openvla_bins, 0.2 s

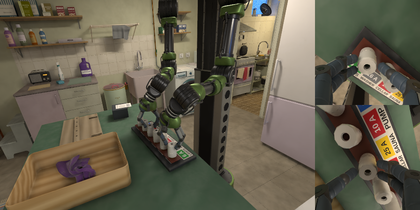R -40 106 877, 8 92 39, 99 -11 7, 34, tips 0 -26 144, 12 25 146, -12 25 146. L 61 167 710, 9 92 38, -89 -10 44, 35, tips 0 27 145, 12 -25 147, -12 -25 146. Base. Camera 529, -7 -92 -38

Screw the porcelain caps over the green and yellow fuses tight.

128 128 128 121 52 96 72 128 128 129 128 130 128 128 129 128 128 128 128 122 52 97 75 128 128 128 128 127 128 128 127 128 128 128 128
